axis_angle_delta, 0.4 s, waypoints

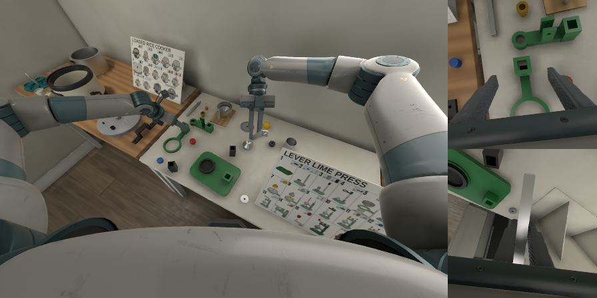R 512 -110 199, -63 -3 -78, 4 -100 0, 19. L 656 273 93, 40 -21 -89, -47 -88 0, 93. Base. Camera 126 4 704, 53 2 -85, 4 -100 0

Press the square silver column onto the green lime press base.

right position: -7.8 6.8 -0.8; rotation: 0.11 0.69 -0.71 30.6; gripper: 0.0
left position: 0.0 0.0 0.0
base: 0.0 0.0 0.0
